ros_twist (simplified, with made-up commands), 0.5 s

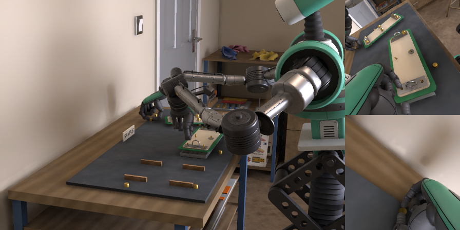R 690 -245 10, 0 0 -100, 100 -1 0, 4, tips 17 32 106, 18 57 108, 6 44 74, -10 40 66, -21 39 59. L 420 136 73, -14 5 -99, -16 98 7, 18, tips 17 -23 108, 17 -69 108, 6 -44 73, -10 -40 65, -21 -39 59. Base. Camera -3 1742 600, 28 -92 -26, -96 -29 1

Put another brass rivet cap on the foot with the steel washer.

right_twist: {linear: {x: -0.060, y: 0.049, z: 0.089}, angular: {x: 0.00, y: 0.00, z: 0.36}}
right_gripper: {position: 0.000}
right_thumb: {thumb_x: 0.001, thumb_y: 0.010, thumb_z: -0.004}
right_index: {index_x: 0.001, index_y: -0.009, index_z: -0.004}
right_middle: {middle_x: 0.000, middle_y: 0.000, middle_z: -0.012}
right_ring: {ring_x: 0.000, ring_y: 0.000, ring_z: -0.010}
right_little: {little_x: 0.002, little_y: 0.002, little_z: -0.011}
left_twist: {linear: {x: 0.059, y: 0.167, z: 0.002}, angular: {x: -0.02, y: -0.08, z: 0.66}}
left_gripper: {position: 0.017}
left_thumb: {thumb_x: 0.000, thumb_y: -0.002, thumb_z: -0.002}
left_index: {index_x: 0.000, index_y: 0.000, index_z: 0.000}
left_middle: {middle_x: 0.000, middle_y: 0.000, middle_z: 0.000}
left_ring: {ring_x: 0.000, ring_y: 0.000, ring_z: 0.002}
left_little: {little_x: -0.001, little_y: 0.000, little_z: 0.002}
cmd_vel: {linear: {x: 0.000, y: 0.000}, angular: {z: 0.000}}
